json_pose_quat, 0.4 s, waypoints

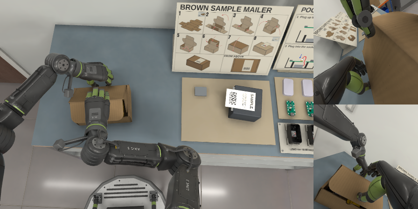R 459 18 184, 40 9 -91, 91 2 41, 65, tips 15 7 124, 21 87 126, 4 87 126, -13 87 122, -27 89 109. L 586 23 69, 0 0 -100, -14 99 0, 26, tips 15 -26 124, 21 -67 125, 4 -67 125, -12 -68 121, -27 -70 109. Base. Camera 187 -185 1014, 31 -1 -95, -4 -100 0
{"right": {"position": [0.459, 0.018, 0.184], "rotation": [0.116, 0.675, 0.706, 0.177], "gripper": 0.065, "thumb": [0.015, 0.007, 0.124], "index": [0.021, 0.087, 0.126], "middle": [0.004, 0.087, 0.126], "ring": [-0.013, 0.087, 0.122], "little": [-0.027, 0.089, 0.109]}, "left": {"position": [0.586, 0.023, 0.069], "rotation": [0.000, -0.072, 0.997, -0.002], "gripper": 0.026, "thumb": [0.015, -0.026, 0.124], "index": [0.021, -0.067, 0.125], "middle": [0.004, -0.067, 0.125], "ring": [-0.012, -0.068, 0.121], "little": [-0.027, -0.070, 0.109]}, "base": [0.000, 0.000, 0.000]}

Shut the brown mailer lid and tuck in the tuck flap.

{"right": {"position": [0.471, 0.018, 0.158], "rotation": [0.117, 0.675, 0.706, 0.178], "gripper": 0.064, "thumb": [0.015, 0.008, 0.124], "little": [-0.027, 0.088, 0.109]}, "left": {"index": [0.022, -0.067, 0.125], "little": [-0.027, -0.070, 0.110]}}
